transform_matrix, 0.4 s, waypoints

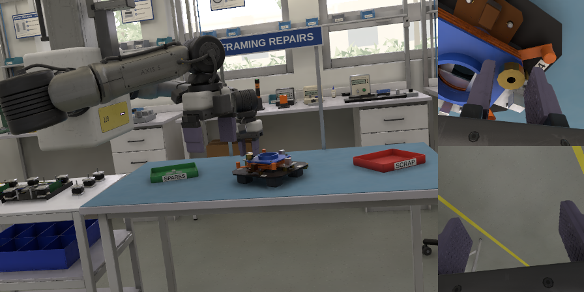R 470 -400 257, 0 0 -100, 47 88 0, 94. L 454 215 105, 0 0 -100, -98 19 0, 34. Base. Camera 677 -1312 412, -21 96 -18, 98 19 -12
right matrix: -0.882 0.472 0.001 0.470 0.472 0.882 0.003 -0.400 0.000 0.004 -1.000 0.257; gripper: 0.094
left matrix: -0.189 -0.982 0.002 0.454 -0.982 0.189 0.000 0.215 0.000 -0.002 -1.000 0.105; gripper: 0.034
base: 0.000 0.000 0.000

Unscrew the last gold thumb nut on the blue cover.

right matrix: -0.882 0.472 0.002 0.470 0.472 0.882 0.003 -0.400 0.000 0.004 -1.000 0.257
left matrix: -0.889 -0.458 0.001 0.454 -0.458 0.889 -0.002 0.215 0.000 -0.003 -1.000 0.104
